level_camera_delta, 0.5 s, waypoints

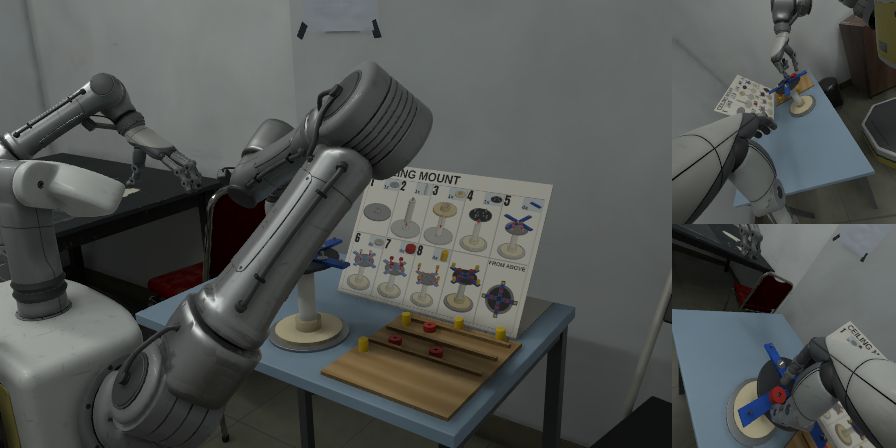R -111 418 1145, 1 100 -1, 10 1 100, 17, tips 15 27 134, 16 74 136, 7 47 80, -11 43 71. L -411 377 1430, 0 100 0, -93 0 38, 104, tips 6 35 118, 25 -136 118, 7 -137 118, -12 -138 114. Base. Camera 611, -1 31 95, 100 5 0

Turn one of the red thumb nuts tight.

R501500501499374502499t501500500i500500500m500500500r500500500 L500500500t500500500m500500500r500500500 B500500500
